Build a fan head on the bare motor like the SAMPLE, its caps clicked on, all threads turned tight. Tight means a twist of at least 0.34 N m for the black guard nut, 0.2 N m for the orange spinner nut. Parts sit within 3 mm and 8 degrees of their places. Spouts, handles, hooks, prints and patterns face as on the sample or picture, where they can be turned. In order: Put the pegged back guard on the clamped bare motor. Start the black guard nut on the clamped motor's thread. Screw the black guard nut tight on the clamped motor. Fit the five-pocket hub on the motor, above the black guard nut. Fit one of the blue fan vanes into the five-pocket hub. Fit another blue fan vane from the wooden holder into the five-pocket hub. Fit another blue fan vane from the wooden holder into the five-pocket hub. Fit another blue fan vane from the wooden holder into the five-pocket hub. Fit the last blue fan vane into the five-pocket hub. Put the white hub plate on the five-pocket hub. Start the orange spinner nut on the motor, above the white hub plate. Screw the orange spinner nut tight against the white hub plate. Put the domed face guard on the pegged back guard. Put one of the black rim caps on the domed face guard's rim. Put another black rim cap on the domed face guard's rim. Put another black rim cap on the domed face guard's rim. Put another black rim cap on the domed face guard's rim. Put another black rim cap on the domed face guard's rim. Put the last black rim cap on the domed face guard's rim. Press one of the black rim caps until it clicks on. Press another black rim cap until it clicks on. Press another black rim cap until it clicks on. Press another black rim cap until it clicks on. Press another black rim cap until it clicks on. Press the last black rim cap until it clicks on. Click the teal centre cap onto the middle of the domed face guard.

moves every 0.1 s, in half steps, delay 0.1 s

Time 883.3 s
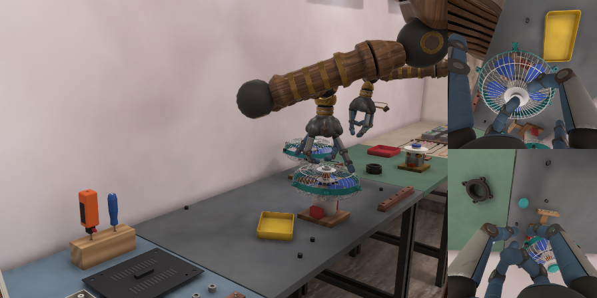C513 R656612770475597494406474477000t500476679i525500679m500474613r475500679e759527716 L583605624501600501416501446038t500530662i642500661m500472661r359500662e518537541

R480608544496506533500e474608476 L431474390i504500496r495500495
R474610539494508529500e458602480 L431478390
R470610532495506526500e447594485 L432480392
R464602521498504520500e440578489 L430478393r497500497
R462588511500504512500e440560493 L432476392r497500497
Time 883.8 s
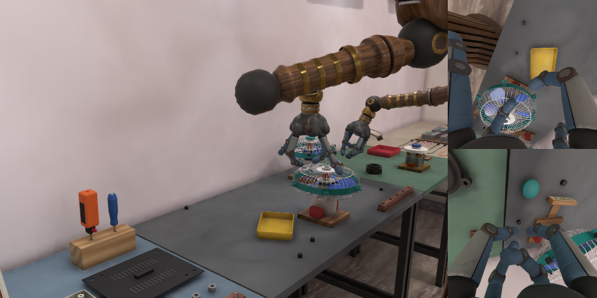C513 R649639780452587490414451483000t500476679i525500679m500474613r475500679e751548711 L566600598501600501416501446044t500532663i642500661m500468663r359500662e518529508

R469562502501504506500e454540497 L433478391r497500497
R480538498 L433478391i505500496r494500495
R491516496 L433478391
L434478392r495500496
L436478399i501500499r497500497e572454402
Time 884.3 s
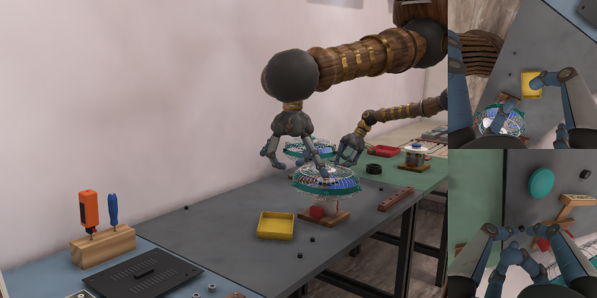C513 R643651781448585490416447485000t500476679i525500679m500474613r475500679e741558710 L545593566501600501416501447044t500532663i646500658m500468663r355500659e537514461

L442480409e566454419
L458486432
R499500498 L473492458
L488496479
hold
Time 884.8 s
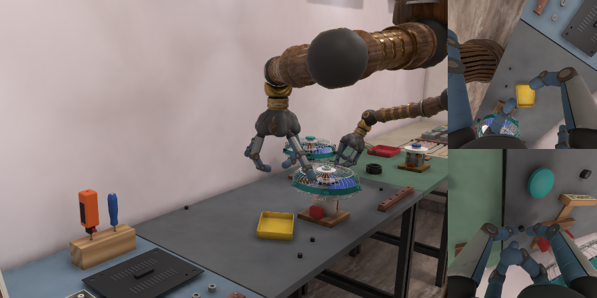C513 R643651781448585491416448485000t500476679i525500679m500474613r475500679e741558710 L535590550501600501416501446044t500532663i646500657m500468663r354500657e549508448

hold
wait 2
R502498499
L502500499
hold
hold
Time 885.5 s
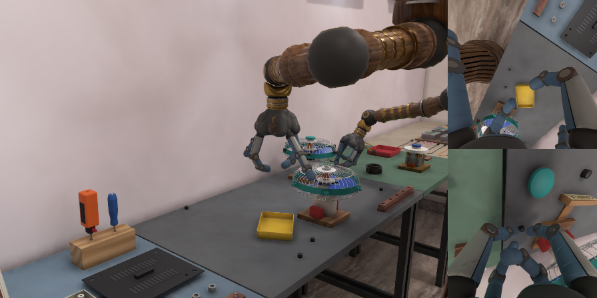C513 R643651781449585491416448485000t500476679i525500679m500474613r475500679e741558710 L535590550501600500416501446044t500532663i646500657m500468663r354500657e550507447

L502500499
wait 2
Rt500514498
Rt500524488
Rt500528480
Rt500527477
